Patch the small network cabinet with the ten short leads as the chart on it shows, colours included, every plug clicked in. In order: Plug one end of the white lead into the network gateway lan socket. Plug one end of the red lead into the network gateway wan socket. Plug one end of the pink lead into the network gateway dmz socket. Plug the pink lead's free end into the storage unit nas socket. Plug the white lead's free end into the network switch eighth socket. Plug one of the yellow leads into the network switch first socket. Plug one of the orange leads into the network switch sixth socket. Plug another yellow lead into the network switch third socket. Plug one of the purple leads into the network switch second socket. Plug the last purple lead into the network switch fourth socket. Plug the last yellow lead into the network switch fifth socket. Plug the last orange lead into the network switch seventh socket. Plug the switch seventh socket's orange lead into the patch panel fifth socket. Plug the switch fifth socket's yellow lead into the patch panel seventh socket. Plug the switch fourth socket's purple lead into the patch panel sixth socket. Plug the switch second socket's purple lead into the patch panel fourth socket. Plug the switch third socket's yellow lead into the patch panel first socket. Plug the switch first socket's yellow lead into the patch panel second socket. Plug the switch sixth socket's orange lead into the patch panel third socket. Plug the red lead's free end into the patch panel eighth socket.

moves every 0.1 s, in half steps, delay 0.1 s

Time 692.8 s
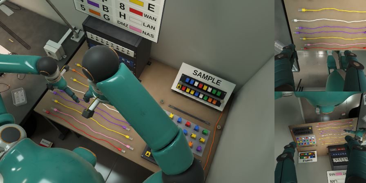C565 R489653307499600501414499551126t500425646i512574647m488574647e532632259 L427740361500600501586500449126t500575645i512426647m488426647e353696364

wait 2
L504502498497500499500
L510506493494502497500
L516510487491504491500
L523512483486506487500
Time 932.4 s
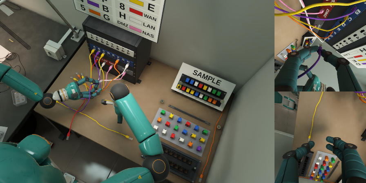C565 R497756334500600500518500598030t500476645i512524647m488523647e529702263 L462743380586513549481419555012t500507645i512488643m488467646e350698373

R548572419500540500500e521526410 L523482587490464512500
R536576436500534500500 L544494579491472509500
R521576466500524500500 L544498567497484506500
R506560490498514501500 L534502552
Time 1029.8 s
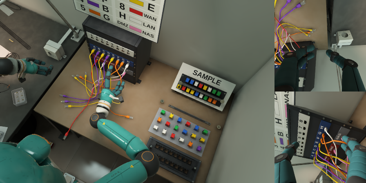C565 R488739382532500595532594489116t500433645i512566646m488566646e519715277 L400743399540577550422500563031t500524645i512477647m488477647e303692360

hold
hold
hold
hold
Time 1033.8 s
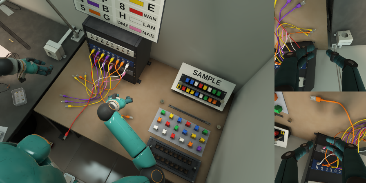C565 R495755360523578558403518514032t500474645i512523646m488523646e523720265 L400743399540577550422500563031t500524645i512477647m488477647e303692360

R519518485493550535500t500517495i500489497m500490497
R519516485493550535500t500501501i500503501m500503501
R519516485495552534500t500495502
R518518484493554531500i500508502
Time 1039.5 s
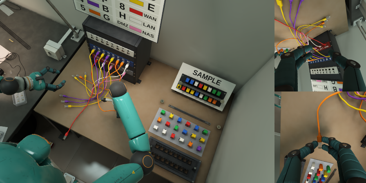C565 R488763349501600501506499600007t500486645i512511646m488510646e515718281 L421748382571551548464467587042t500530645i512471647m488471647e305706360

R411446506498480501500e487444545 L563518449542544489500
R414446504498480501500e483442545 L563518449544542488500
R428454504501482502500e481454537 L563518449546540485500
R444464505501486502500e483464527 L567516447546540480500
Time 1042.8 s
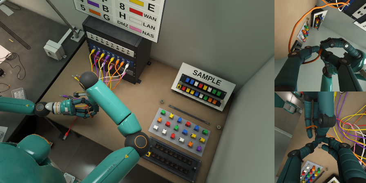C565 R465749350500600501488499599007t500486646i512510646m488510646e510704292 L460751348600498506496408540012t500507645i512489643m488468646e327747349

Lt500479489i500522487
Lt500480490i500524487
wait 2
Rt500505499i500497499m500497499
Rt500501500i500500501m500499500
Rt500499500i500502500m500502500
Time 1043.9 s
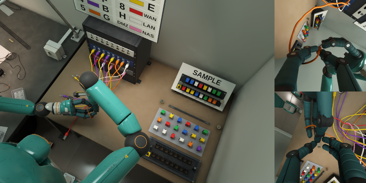C565 R465749351500600501488499599017t500480646i512515646m488515646e510704292 L460752348600498506496408540011t500505645i512488643m488468646e327747349

Rt500495500
Rm500505500
hold
R500482500
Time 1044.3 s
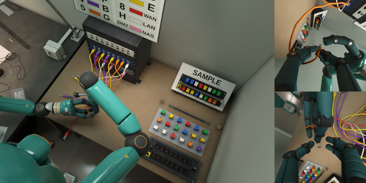C565 R465749351500600501488499599030t500475646i512523646m488522646e510704292 L460751348600498506496408540011t500505645i512488643m488468646e327747349

R502448499e505454504
R526440489500498500500e522440486
R563464469502496499500
R583490456507484496500 L500484509498494501500
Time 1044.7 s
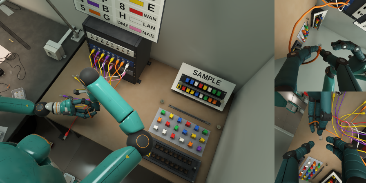C565 R471740348501600501487499599031t500475646i512523646m488523646e515695288 L460751348600498506496408540011t500505645i512488643m488468646e327747349

R581500456517464489500 L497456524493480504500
R568504462524450485500 L494430539488468506500
R561506466526446482500 L490416550487462509500
R559508467526448480500 L489410553485460510500
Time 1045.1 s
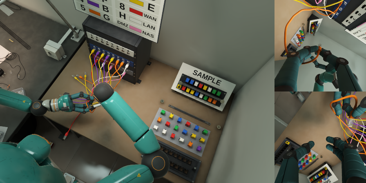C565 R486740340507598516459488591031t500475646i512523646m488523646e525695274 L459740355597502522492411545011t500505645i512488643m488467646e328736358

R560508468525448478500 L491408552485458510500
R563508478523448475500 L497416556485458510500
R563508496524448472500 L507426564482456509500
R565510511524450472500 L523450574484456508500
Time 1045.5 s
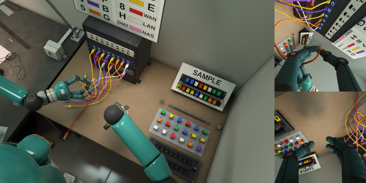C565 R500741335514591538425484565031t500475646i512523646m488523646e532693253 L457721367586513550483416551011t500505645i512488643m488467646e337719368

R566512515524452472500 L544478583487460509500
R562510515523456470500 L556496590488470506500
R552508513520464474500 L556502590495484503500
R536506508513476482500 L552502586498494501500
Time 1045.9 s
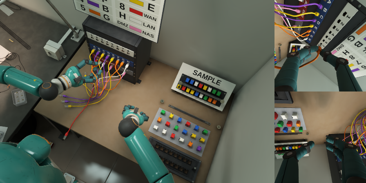C565 R514743339516580558406495533031t500475646i512523646m488523646e534692238 L467717386570524568474420554011t500505645i512488643m488467646e354713370

R515502503504488491500 L543502574
L533502559
L525504543
L516502526
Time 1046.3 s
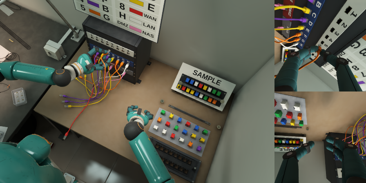C565 R517744339516577562403500525031t500475646i512523646m488523646e534692234 L476717402568524569474420554011t500505645i512488643m488467646e362711370

hold
hold
hold
L504500507500502500500
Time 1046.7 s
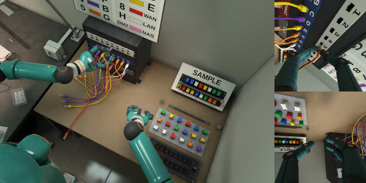C565 R517744339516577562403500525031t500475646i512523646m488523646e534692234 L477717403569524569474420554011t500505645i512488643m488467646e362710369

L506498512
L506498511498502501500
L504500507
L499498507500500500500
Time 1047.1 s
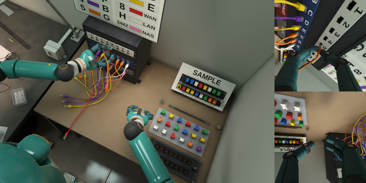C565 R517744339516577562403500525031t500475646i512523646m488523646e534692234 L478717405570525567475420555011t500505645i512488643m488467646e363710370

L497496506
L495494507
L496496505502498499500
L501498502508492494500
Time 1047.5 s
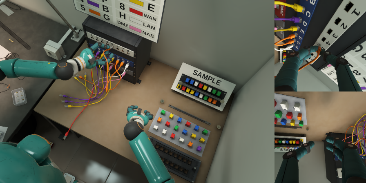C565 R517744339516577562403500525031t500475646i512523646m488523646e534692234 L477716406569524568474420555011t500505645i512487643m488467646e362709370

L504504498514484488500
L508506498519480485500
L512508498521478484500
L512510498524476485500
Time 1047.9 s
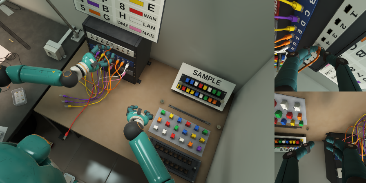C565 R517743339516577562403500525031t500475646i512523646m488523646e534692234 L478718406561509579460418540011t500504645i512486643m488467646e368717366

L513510500522478486500
L510506502513486491500
R500502500
L502500504502500499500
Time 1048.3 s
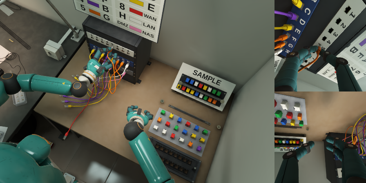C565 R517743339516577562403500525031t500475646i512523646m488523646e534692234 L480719405552498585451417527010t500505645i512486643m488467646e374722362

hold
hold
hold
L500502509507500501500
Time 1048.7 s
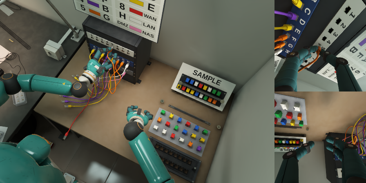C565 R517744339516577562403500525031t500475646i512523646m488523646e534692234 L480719405552497585451417527010t500505645i512486643m488467646e375722362

L498502513510500502500
L500502518507500501500
L502500521
L503500523502500499500
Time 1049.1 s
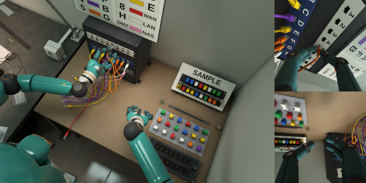C565 R517743339516577562403500525031t500475646i512523646m488523646e534692234 L480719406552494585452416524010t500504645i512486643m488467646e374723362

L504500525
hold
hold
hold
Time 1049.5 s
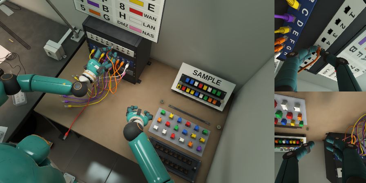C565 R516743339516577562403500525031t500475646i512523646m488523646e534692234 L480719407553494585452416524010t500504645i512486643m488467646e374723362

L505500522
L508498523
L507498526
L509498529
L508498532
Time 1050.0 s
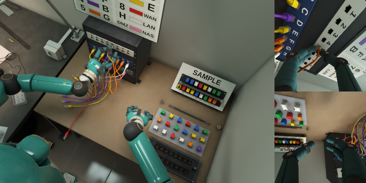C565 R516743339516577562403500525031t500475646i512523646m488523646e534692234 L480719407553494585452416524010t500504645i512486643m488467646e375722362

L506498533
L507498535
L508500537
hold
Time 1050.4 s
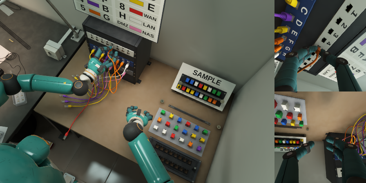C565 R516743339516576562403500525031t500475646i512523646m488523646e534692234 L481719408553494585452416524010t500503644i512485642m488467646e375722362

L505500531
L502500517
L497502499e499496503
L496502493
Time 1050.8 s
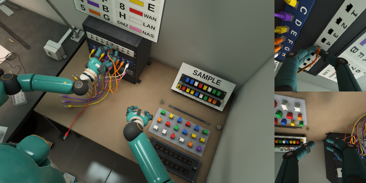C565 R517744339516577562403500525031t500475646i512523646m488523646e534692234 L481719408553494585452416524009t500502644i512485643m488467646e375722362

L495502491
L495502491
hold
hold
